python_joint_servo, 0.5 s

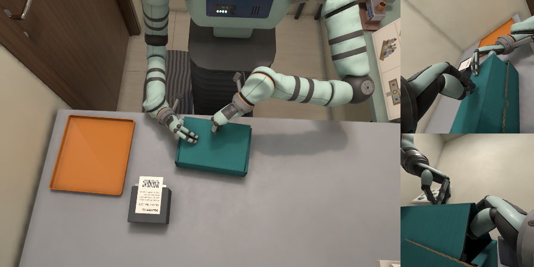R joints -6 10 -6 105 131 -42 -61, 423 -109 963, 46 85 -27, 58 -6 81, 4, tips 10 23 103, 17 38 104, 3 41 107. L joints 56 35 -61 122 52 -75 65, 397 -44 995, 15 -19 -97, -63 74 -24, 0, tips 11 -36 102, 19 -41 105, 3 -42 106. Torso joints 310. Base. Camera 695 -65 1779, -33 -3 -94, -6 100 -1
right.servo_j([-0.097, 0.176, -0.111, 1.828, 2.286, -0.734, -1.063])
right.gripper.move(0.004)
right.move_thumb(0.010, 0.023, 0.103)
right.move_index(0.017, 0.038, 0.104)
right.move_middle(0.003, 0.041, 0.107)
left.servo_j([0.970, 0.614, -1.063, 2.138, 0.911, -1.306, 1.135])
left.gripper.move(0.000)
left.move_thumb(0.011, -0.036, 0.102)
left.move_index(0.019, -0.041, 0.105)
left.move_middle(0.003, -0.042, 0.106)
torso.move(0.310)
base.move(0.000, 0.000, 0.000)

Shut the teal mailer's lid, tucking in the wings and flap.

right.servo_j([-0.098, 0.179, -0.114, 1.827, 2.282, -0.729, -1.058])
right.gripper.move(0.000)
right.move_thumb(0.011, 0.023, 0.103)
right.move_index(0.017, 0.036, 0.104)
right.move_middle(0.003, 0.040, 0.107)
left.servo_j([0.952, 0.612, -1.071, 2.138, 0.887, -1.299, 1.132])
left.move_thumb(0.012, -0.036, 0.102)
left.move_index(0.019, -0.040, 0.105)
left.move_middle(0.004, -0.040, 0.104)
